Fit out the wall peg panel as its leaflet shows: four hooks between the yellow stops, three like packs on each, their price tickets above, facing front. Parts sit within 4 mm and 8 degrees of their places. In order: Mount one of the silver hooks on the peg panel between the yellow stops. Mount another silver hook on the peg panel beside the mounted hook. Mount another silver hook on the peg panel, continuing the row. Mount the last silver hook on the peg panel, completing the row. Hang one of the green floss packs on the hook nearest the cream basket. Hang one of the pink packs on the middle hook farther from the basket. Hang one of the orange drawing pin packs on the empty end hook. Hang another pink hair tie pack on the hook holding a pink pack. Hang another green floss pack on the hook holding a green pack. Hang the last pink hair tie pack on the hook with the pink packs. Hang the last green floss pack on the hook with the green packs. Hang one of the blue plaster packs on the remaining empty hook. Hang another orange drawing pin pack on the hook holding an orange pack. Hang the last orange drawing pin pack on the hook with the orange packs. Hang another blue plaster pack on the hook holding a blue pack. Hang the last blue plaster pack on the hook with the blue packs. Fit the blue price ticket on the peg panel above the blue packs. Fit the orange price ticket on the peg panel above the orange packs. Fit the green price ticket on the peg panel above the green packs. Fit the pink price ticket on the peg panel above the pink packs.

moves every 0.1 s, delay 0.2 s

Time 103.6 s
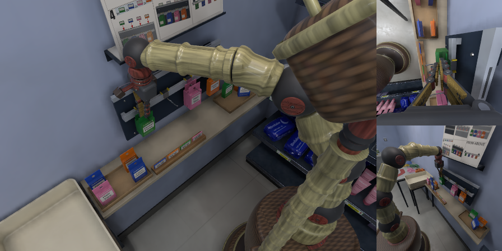C550 R455667408490599513435484574002e556592350

hold
hold
hold
hold
hold
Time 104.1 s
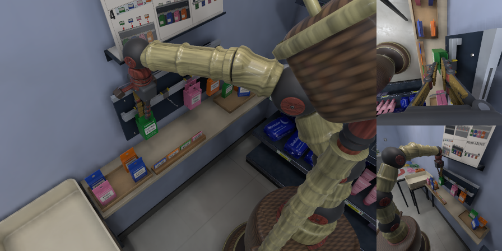C550 R454667407490599513435484574009e555592350

hold
hold
R502498499
hold
hold
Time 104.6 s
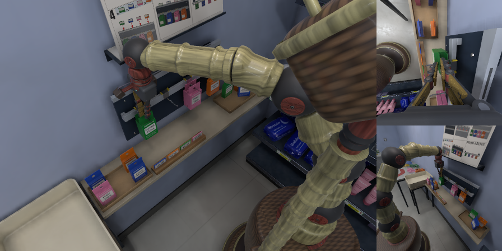C550 R454667407490599513435484574008e556592350

R502498500
hold
R502497499
R502490497
R502482494500500500507
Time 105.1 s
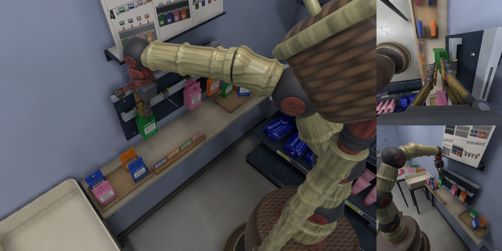C550 R455667407490599513435484574008e556592350

R496483481499500499500
R487491466497500498500
R480502458497500497500
R476511457497500497500
R474516460497500498500
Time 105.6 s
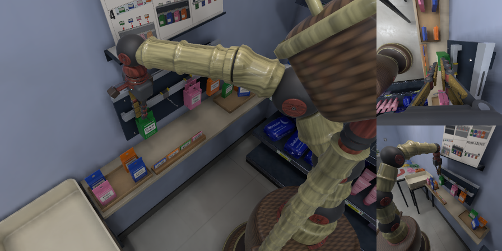C550 R453661402491599512435485575008e554592349

R474519463497500498500
R474521464497500499500
R473522463497500499500
R474521463498500499500
R473521464498500499500
